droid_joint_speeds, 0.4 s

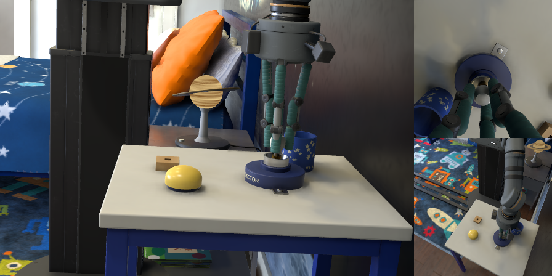R joints -68 41 74 57 -15 57 120, 554 366 68, 0 1 -100, 95 -32 0, 23. Torso joints 808. Camera 1524 187 308, -97 6 -24, 5 100 7

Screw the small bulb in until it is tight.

[-0.05, 0.05, 0.03, -0.06, -0.03, 0.03, 0.64, 0.70, 0.000]
